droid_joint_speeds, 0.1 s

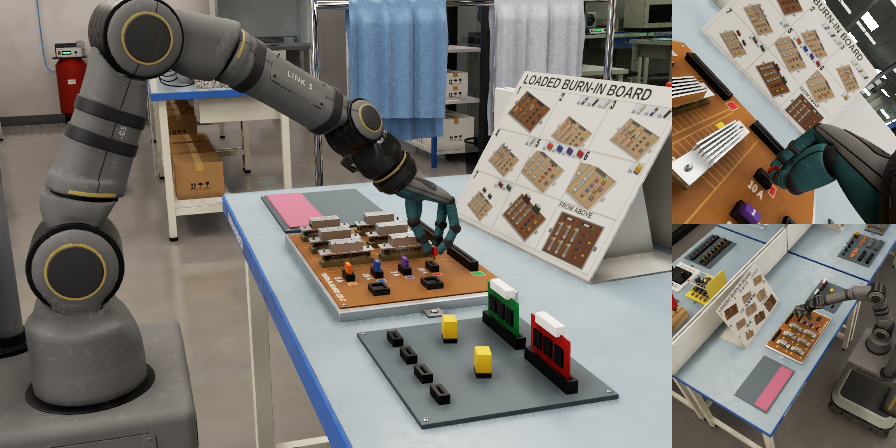R joints -2 13 14 109 -35 22 43, 539 109 853, 7 0 -100, 100 0 7, 1, tips 12 32 104, 18 44 106, 3 47 105. Torso joints 395. Base. Camera 143 -912 1185, 23 94 -26, 97 -25 -3

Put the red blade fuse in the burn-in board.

[-0.38, 0.06, -0.28, 0.05, -0.63, 0.12, 0.94, 0.99, 0.000, 0.000, 0.000, 0.000, 0.000, 0.000, 0.000, 0.000, 0.000, 0.000, 0.000, 0.000, 0.00]
